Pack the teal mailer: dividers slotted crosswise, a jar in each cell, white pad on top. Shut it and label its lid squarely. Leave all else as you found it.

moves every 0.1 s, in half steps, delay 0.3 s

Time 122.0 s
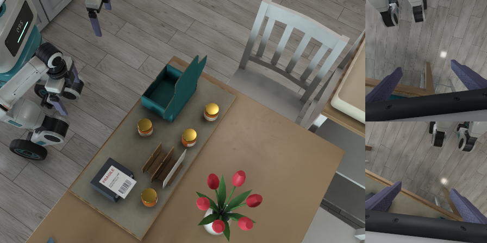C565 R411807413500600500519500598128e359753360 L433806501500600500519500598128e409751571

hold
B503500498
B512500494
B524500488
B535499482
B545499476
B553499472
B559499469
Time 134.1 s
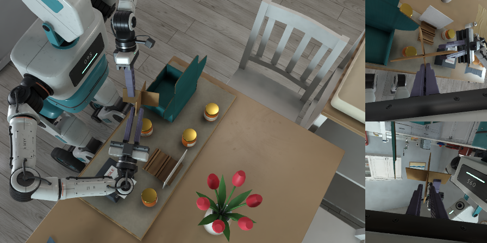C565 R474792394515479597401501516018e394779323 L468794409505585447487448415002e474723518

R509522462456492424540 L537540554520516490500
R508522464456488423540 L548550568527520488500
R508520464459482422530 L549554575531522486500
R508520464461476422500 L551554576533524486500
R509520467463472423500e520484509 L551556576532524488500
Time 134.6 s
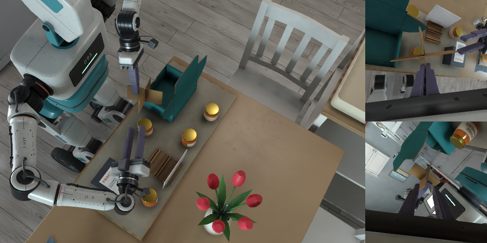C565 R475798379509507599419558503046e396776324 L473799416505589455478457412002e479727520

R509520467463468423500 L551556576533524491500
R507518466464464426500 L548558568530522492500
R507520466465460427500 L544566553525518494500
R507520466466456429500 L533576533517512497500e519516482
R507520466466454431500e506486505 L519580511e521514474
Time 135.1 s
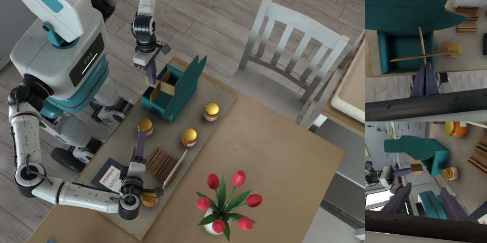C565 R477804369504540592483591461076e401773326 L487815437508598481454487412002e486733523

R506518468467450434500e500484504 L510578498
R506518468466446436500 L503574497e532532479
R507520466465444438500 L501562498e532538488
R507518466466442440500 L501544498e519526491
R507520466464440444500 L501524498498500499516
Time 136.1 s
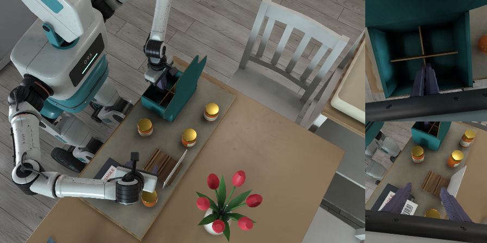C565 R481814350510585552598500482076e401770326 L495846444510599493446499416008e497744515

R508520464453432467500e476496495
R508520464449430472500
R506522463446432478500
R508520464447434482500
R508518468451444486500
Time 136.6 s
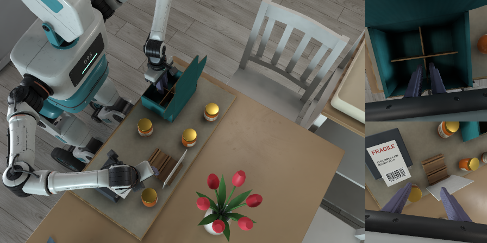C565 R483820340521595523581470550076e395770325 L495846444510599493446499416018e497744515

R505514474460456491500
R503508484474472495500
R502504492
hold
hold
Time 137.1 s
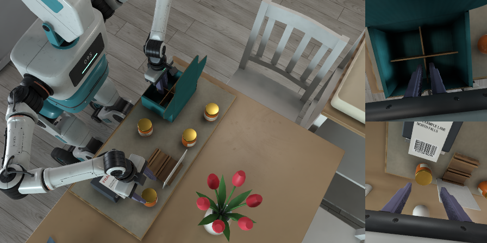C565 R485825331532594493535495594076e390772323 L495846444510599493446499416018e497744515

hold
R500528500 L500466500
R500556500499500502500e499512497 L502432501503500499500
R500562500e501512498 L505414504503502499500
R502554501500500500467 L513410510500506500540
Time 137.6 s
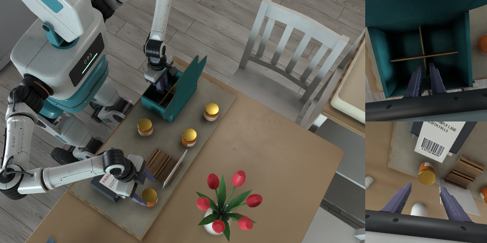C565 R485826330533594490530499595076e389772323 L495845445509599493446499416018e497744515

R499532502 L533416528500516500540
R500510500 L554426545502528501540
L565434554501532503540
R500500500 L569436556499534502540
L571438552500534500540e492518541
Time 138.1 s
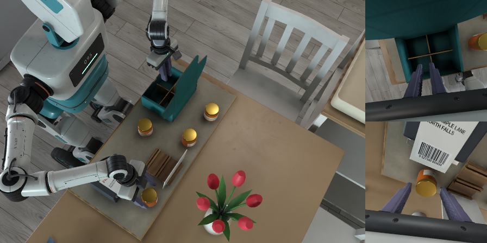C565 R485839330532594490531500595068e389775323 L500822449510599493439500421018e491741526

L572438549500534500520e495510524
L578440541500534500500e502506505
L586444529500534500500
L592456505500536500500
L594470477499538497500
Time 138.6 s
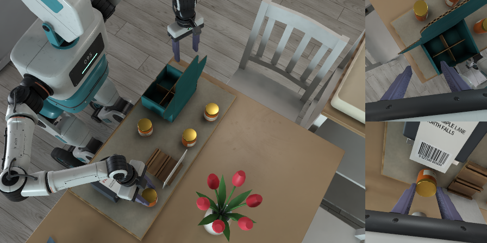C565 R485839330533594490530500595053e389775323 L519804463505599489417498445076e490747540

L585496449497538497500
R500494500 L570520424497538497500
R500472500 L546544411497536497500
R502444501 L524558405497536497500
R500420500 L508566407495534496500e520524432
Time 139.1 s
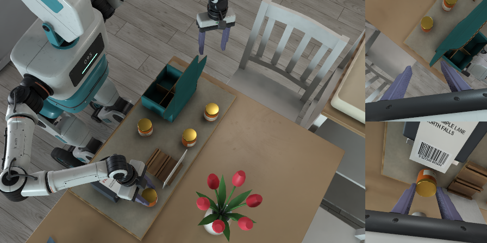C565 R485839330532594490531500595053e389775323 L543796459500599486403496477076e496748527

R500410500 L498572409495534497500e515526439
R500420500 L491574414495534497500
R500440500 L489572418495532497500
R500466500 L490562427495528497500
L491548443495522497500
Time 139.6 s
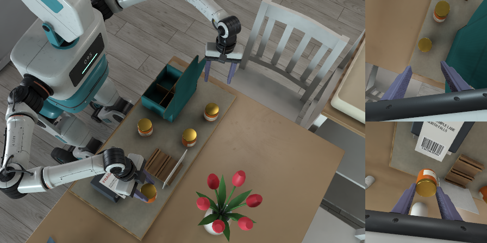C565 R485821330532594490530500595053e390770324 L547813434496598483401497510076e503755506

L495526469496512498500
L498508490
hold
hold
hold
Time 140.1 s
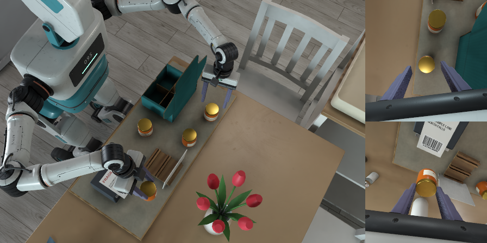C565 R485815330532594490530500595053e391768324 L545826420493598481405499530076e506763494

hold
R500498500
L499500502
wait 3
R485500528
R470500561
R461498584
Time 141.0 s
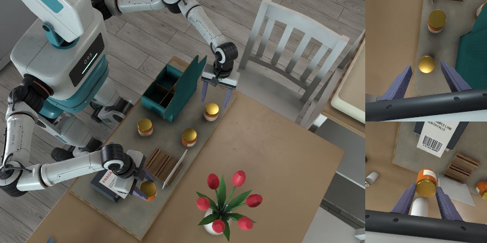C565 R485815330532594490530500595053e391768324 L545826420494598481404500530076e506763494

R463498595e494484504
R470498603e509476509
R481498608e527474513
R492496609e546470519
R502494606e559468525
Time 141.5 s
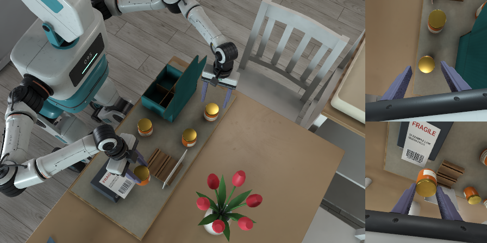C565 R478815347533594489531500595053e388766325 L545826420494598481404500530076e506763494

R512494607e568464534
R519494606e575462543 L500500500
R527494605e579464552
R532492603e580468561
R539492602e576472568
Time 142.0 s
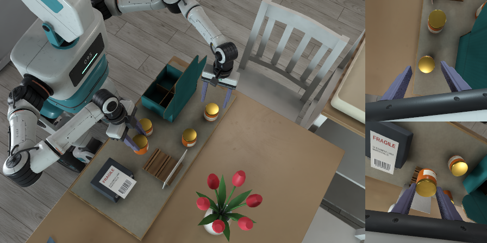C565 R477814379532594489531500595053e406755333 L545826420494598481404500530076e506763494

R542492599501498498500e574476574
R546494596e570482578
R551494594e563488582
R555496591e559494587
R557496590
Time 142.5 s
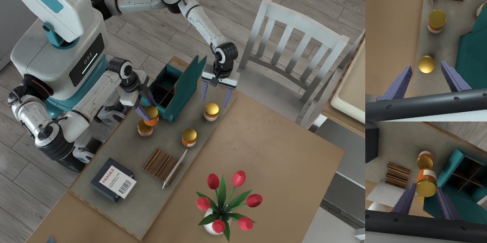C565 R486813405532594489530500595053e424749349 L545826420494598481404500530076e506763494

R561496588
R565500583
R569510576
R565526565
R544554534
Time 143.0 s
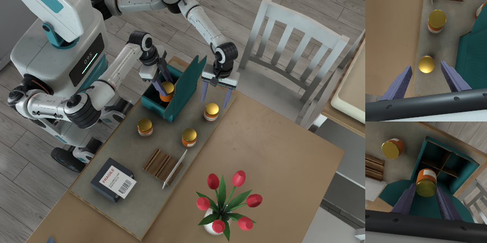C565 R501812430532594489530500595053e440748373 L545825420494598481404500530076e506763494

R522578506
R510584493
R502578496
R499558497
R499538497500500500510
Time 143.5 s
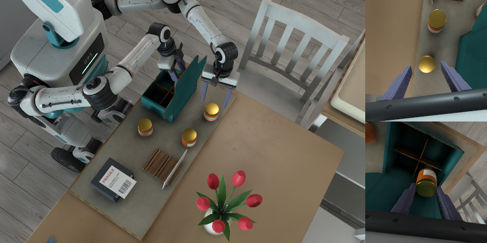C565 R514824444533594490530500595053e449757389 L545826420494598481404500530076e506763494

R500518500
hold
hold
hold
hold
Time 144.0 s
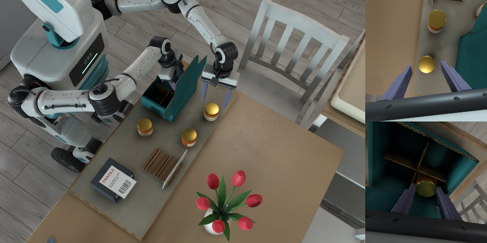C565 R515838443533594490530500595053e451763388 L545826420494598481404500530076e506763494

R501468498 L500528500500502500500
R497438497499500502500 L500556500499502497500
R490428484499502502500 L500564500
R478434468499504502513e478458472 L500554500500500500466
R461454440501506503500e470462440 L498534499
R447476418503506503500e464474415
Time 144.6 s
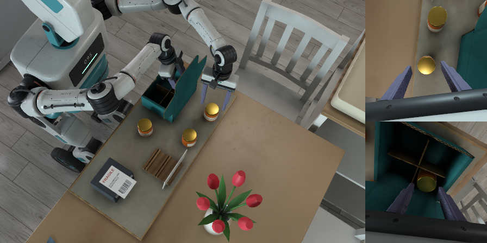C565 R515831443533594490530500595063e450760388 L545832420494598481405500531076e507766495

R438488410502506505500
R438490410502508505500
R441488409502508505500
R442488407502508505500
R448488403500508504500
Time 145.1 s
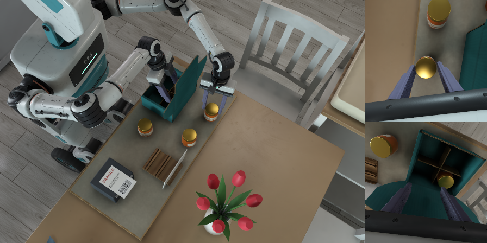C565 R503820426530595489534500594076e441751371 L545839420494598481405500531053e508769495

R456488400500508504500e435502430
R473488397501508507500e439506441
R497488397501508507500e453512454
R535492410500508504500
R567498432500508504500 L500494500
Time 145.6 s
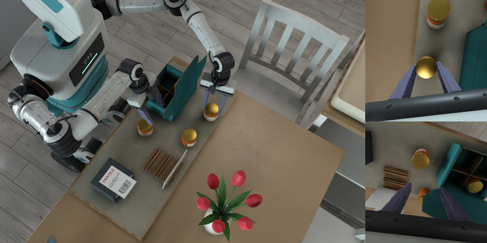C565 R488817400527596489541499591076e424751348 L545839420494598481405500531053e508769495

R586512467500508504500 L502472501
R596524502500508504500 L500444500
R595532533499508502500 L500420500
R586538548499508502500 L500410500
R572536549500506500500 L500420500
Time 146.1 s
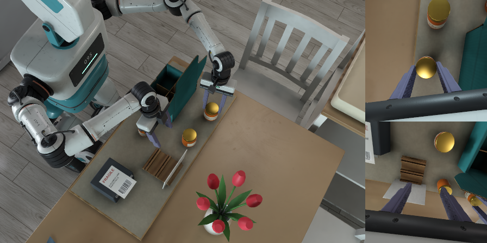C565 R499816379521597489548499588076e424756344 L545837420494598481405500530053e507768495

R557530544500504500500 L498440499
R531518528 L500466500
R510506511499502497500 L500488500
hold
hold
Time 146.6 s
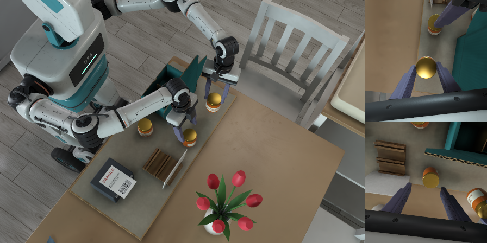C565 R521825389516598489553501584076e443762363 L545817420494598481405500531053e504760493

L510494531501516498500
L519490564502532496500e504494535
L527486585502540496500e504494544
L527486594504546495500e504498544
L524484601506548496500e502498547
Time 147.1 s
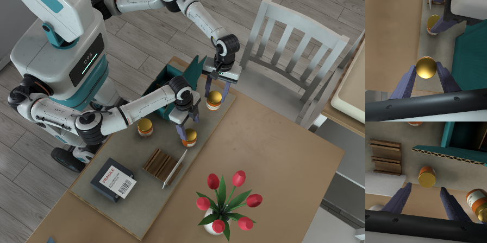C565 R522826390517598488554501584076e444763364 L546815422494598481406501535053e504760494

L518484603506550496500e502498549
L506482602503552497500e497496558
L491484601504552500500e491496566
L469484596504552500500e486494577
L445484585504552500500
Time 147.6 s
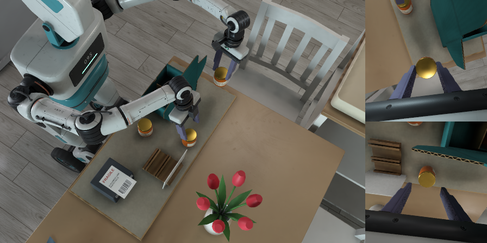C565 R522825390517598488554501584076e444762364 L552811448491599488430502571053e505759507

L423486566504552502500
L410492542503552503500
L403498510503552503500
L401504481502552505500
L405510458501550507500e501492489
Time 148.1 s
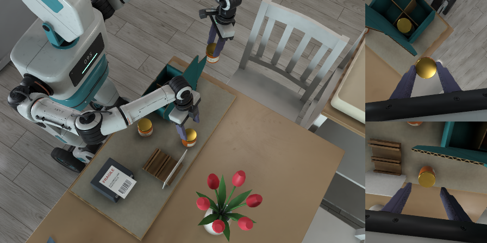C565 R522826391517598488554501584076e444763364 L539807473488599497478500598053e500759533

L411514444501548507500e507488470
L417514435501548507500e512490455
L423518434501548507500e515494448
L431530440499542506500e515500448
L443546447499534506500e516510455
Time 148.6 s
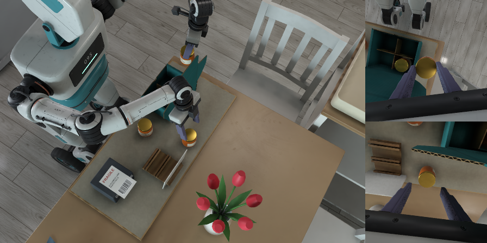C565 R522826390517598488554501584076e444763364 L516810467485599505521498598053e500758532

L468566470500520504500e515520472
L490580489e514530493
L498580499e512532503
L500572500e509528504
L502554501e507524503
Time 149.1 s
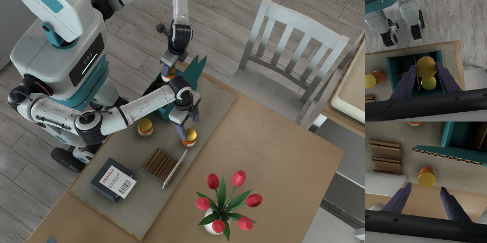C565 R522825390517598488554501584076e444763364 L500821453483598512554499584053e504759520

L502536501500500500510e504514500
L500516500
hold
L500500500
hold
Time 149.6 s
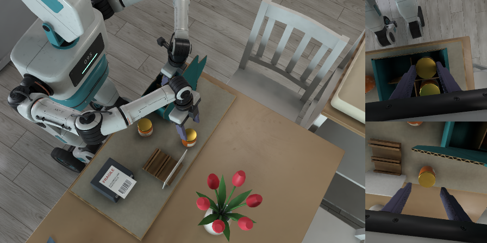C565 R522826390517598488554501584076e444763364 L500838453483598511554500584053e506766520

hold
hold
hold
R500528500 L500472500
R499556502503498499500 L500444500
R500564500 L501428503
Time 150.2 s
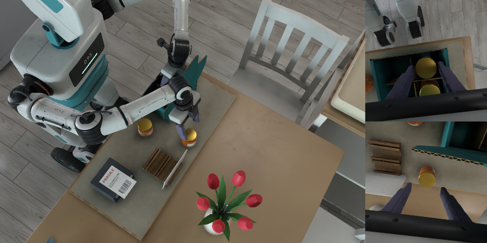C565 R522826390517598488554501584076e444763364 L499839453483598511554500584063e506766520

R500556500500500500467 L503428512497500497460
R499532502e502508501 L516446542492500490460e478480556
R501510503 L528466572489500482460
L535474587488500479460
L537476587486500478471
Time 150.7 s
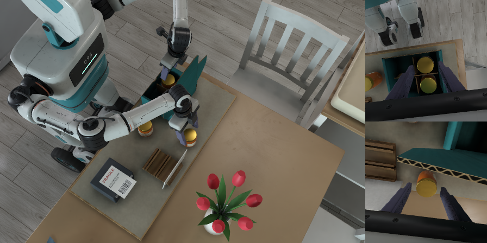C565 R522839391517598489554500584076e444768362 L500823455485598509554501584061e504761522

L538478586486500478500
L536478585488500479500
L530480573491500481500
L523484555493500486500
L513492530497500492500
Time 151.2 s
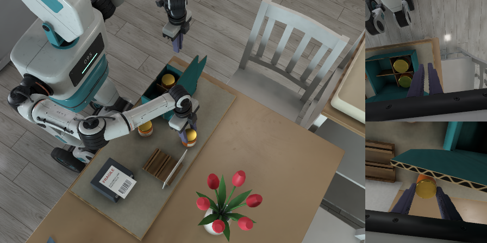C565 R522839391517598489554500584053e444768362 L510816479505600495554501584000e493766550

hold
hold
R500494500
R500472500
R500444500
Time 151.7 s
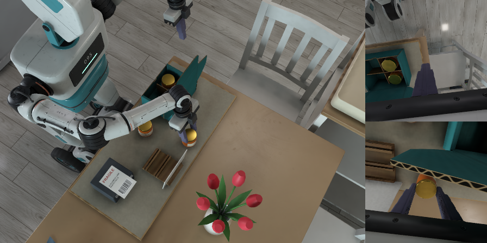C565 R522839391517598489554500584053e445768362 L514813488515598490554500584000e484774563

R500420500
R500412500
R500420500
R498440499
R500466500
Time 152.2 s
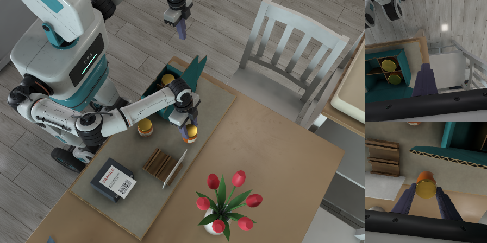C565 R522826391517598489554500584053e444764363 L514813488514599491554500584000e485773562

hold
R500498500
hold
hold
hold
R473492487
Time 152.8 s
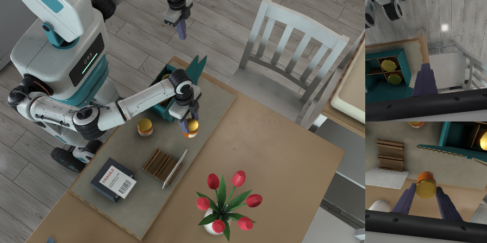C565 R522816391517598489554500584053e443758366 L514813488514599491554500584000e485773562

R443484476
R420476468
R410474472e434474434
R404474489e433472445
R404474508e441476460
R411478536e458476481
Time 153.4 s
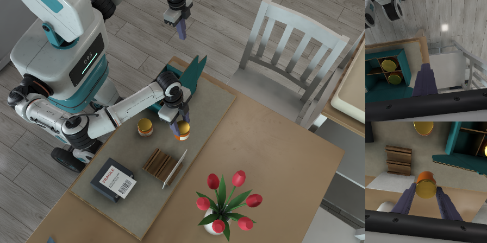C565 R511813386518598489554500584053e435755356 L514813488514599490554500584000e485773562

R426482560
R453490582
R482500595
R515510597
R541516592
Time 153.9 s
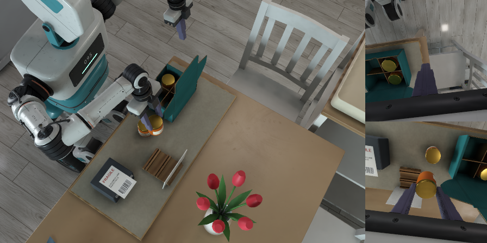C565 R487807392518598489554500584053e421748347 L514813488514599491554500584000e485773562

R555520585501500498500e556502579
R561522579e550506578
R560534565e548520568
R556550550e541530554
R537568526e529534527
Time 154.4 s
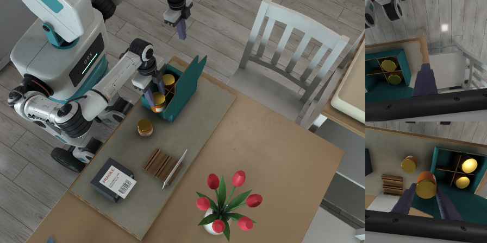C565 R492810417517598488554501584053e435746365 L514813488514599491554500584000e485773562

R516580503e520534500
R504580495
R501572498 L500500500
R500554500
R500534500500500500510
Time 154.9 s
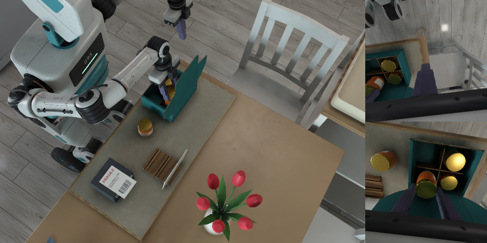C565 R504825428518598488554500584053e445754377 L514813488514599491554500584000e485773562

R500516500
hold
hold
hold
hold
